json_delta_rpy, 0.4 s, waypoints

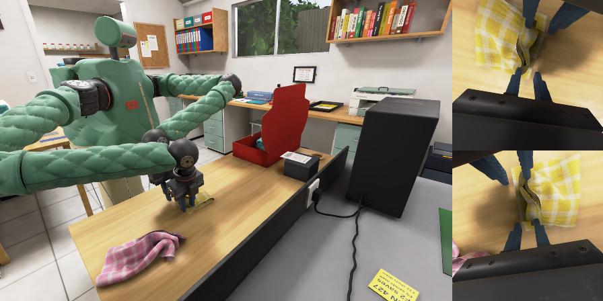R 653 -363 25, -12 12 -99, 37 93 7, 26. L 568 -329 24, 17 1 -98, -36 -93 -7, 26. Base. Camera 1003 -838 468, -36 85 -39, 92 38 -2

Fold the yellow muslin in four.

{"right": {"position": {"x": -8.7, "y": -22.6, "z": 1.1}, "rotation": {"roll": -3.3, "pitch": 1.5, "yaw": 0.4}}, "left": {"position": {"x": -8.1, "y": -21.8, "z": 1.1}, "rotation": {"roll": -3.6, "pitch": 1.7, "yaw": -0.3}}}
